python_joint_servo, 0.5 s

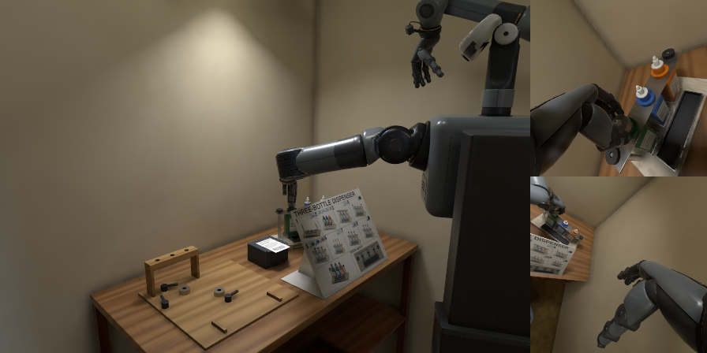R joints 143 30 -81 62 -69 104 -149, 386 116 691, -7 -39 -92, 89 39 -23, 96, tips 17 -13 122, 29 106 123, 6 107 125, -18 107 121. L joints -5 76 -5 89 69 -43 11, 522 606 187, 0 1 -100, -99 -16 0, 28, tips 17 -24 124, 26 -70 124, 6 -67 124, -14 -43 57. Torso joints 791. Base. Camera -967 268 653, 93 29 -23, 29 -96 -1
right.servo_j([2.496, 0.531, -1.409, 1.090, -1.202, 1.822, -2.597])
right.gripper.move(0.096)
right.move_thumb(0.017, -0.013, 0.122)
right.move_index(0.029, 0.106, 0.123)
right.move_middle(0.006, 0.107, 0.125)
right.move_ring(-0.018, 0.107, 0.121)
left.servo_j([-0.087, 1.332, -0.094, 1.545, 1.200, -0.757, 0.200])
left.gripper.move(0.028)
left.move_thumb(0.017, -0.024, 0.124)
left.move_index(0.026, -0.070, 0.124)
left.move_middle(0.006, -0.067, 0.124)
left.move_ring(-0.014, -0.043, 0.057)
torso.move(0.791)
base.move(0.000, 0.000, 0.000)

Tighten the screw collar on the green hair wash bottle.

right.servo_j([2.495, 0.532, -1.409, 1.091, -1.203, 1.821, -2.598])
right.move_index(0.029, 0.106, 0.124)
left.servo_j([-0.028, 1.179, -0.117, 1.613, 0.616, -1.078, 1.031])
left.gripper.move(0.038)
left.move_thumb(0.017, -0.018, 0.124)
left.move_index(0.026, -0.074, 0.124)
left.move_middle(0.006, -0.072, 0.124)
left.move_ring(-0.013, -0.042, 0.057)
